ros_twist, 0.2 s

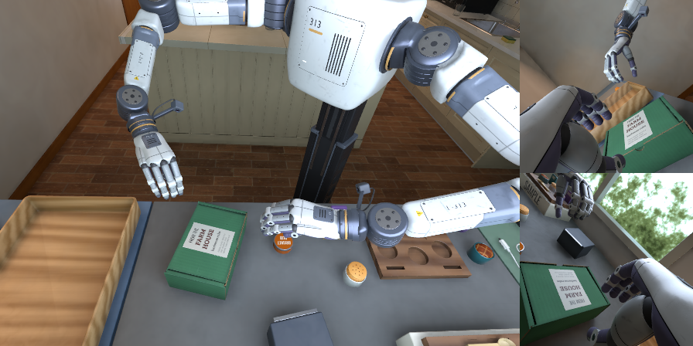R 578 -89 187, 9 36 -93, 22 90 37, 51, tips 15 14 125, 21 79 125, 4 80 125, -13 80 122, -28 82 109. L 481 170 188, 31 -50 -81, -42 69 -59, 50, tips 15 -14 124, 21 -79 126, 4 -80 125, -13 -79 122, -28 -82 109. Base. Camera 790 342 696, -56 -44 -70, -67 73 8

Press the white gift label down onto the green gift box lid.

finished: true
